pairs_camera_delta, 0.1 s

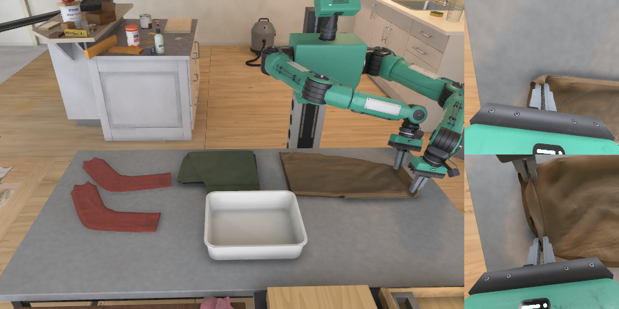R 646 47 1373, -18 96 22, -98 -16 -12, 7. L 650 123 1257, -20 82 54, -98 -15 -13, 4. Base. Camera 815, 1 -83 -55

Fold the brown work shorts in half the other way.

R: position x=-6 y=-15 z=-9 rotation rx=+0.1 ry=+0.8 rz=-1.2 grip=-1 | L: position x=-5 y=-14 z=-9 rotation rx=+0.1 ry=+0.8 rz=-1.2 grip=-4 | base forward=+0 left=+0 turn_left=+0.0
